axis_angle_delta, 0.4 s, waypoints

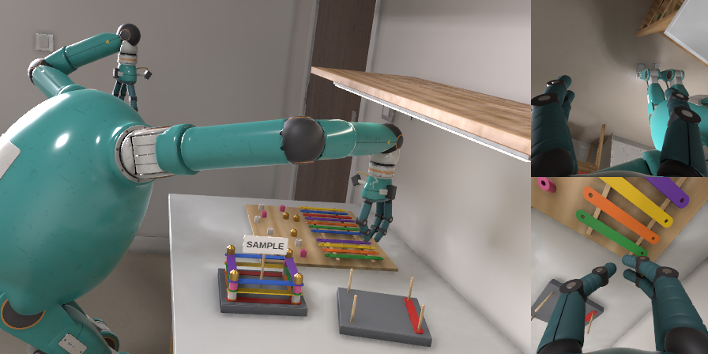R 557 -448 88, 0 0 -100, 99 10 0, 8, tips 0 -13 145, 12 12 147, -12 12 147. L 265 390 236, 0 -1 -100, 0 -100 1, 126, tips 0 75 145, 12 -74 147, -12 -74 147. Base. Camera -433 -1338 537, 58 78 -25, 82 -57 11

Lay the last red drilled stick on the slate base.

right position: 5.9 13.0 -1.5; rotation: 0.01 -0.01 1.00 24.5; gripper: 0.8; thumb: 0.0 -0.1 0.0; index: 0.0 0.1 0.0; middle: 0.0 0.0 0.0
left position: 0.0 0.0 0.0
